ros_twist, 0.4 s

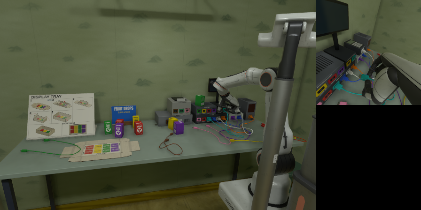R 665 -101 954, 37 5 -93, 11 -99 -1, 4, tips 25 49 154, 27 84 156, 9 64 89, -15 61 79, -31 60 72. Base. Camera -563 670 1391, 94 -21 -27, -21 -98 1

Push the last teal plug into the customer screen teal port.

twist: {linear: {x: 0.078, y: -0.175, z: -0.028}, angular: {x: 0.02, y: -0.13, z: -0.32}}
gripper: {position: 0.000}
thumb: {thumb_x: 0.000, thumb_y: 0.000, thumb_z: 0.000}
index: {index_x: 0.000, index_y: 0.000, index_z: 0.000}
middle: {middle_x: 0.000, middle_y: 0.000, middle_z: 0.000}
ring: {ring_x: 0.000, ring_y: 0.000, ring_z: 0.000}
little: {little_x: 0.000, little_y: 0.000, little_z: 0.000}
cmd_vel: {linear: {x: 0.000, y: 0.000}, angular: {z: 0.000}}
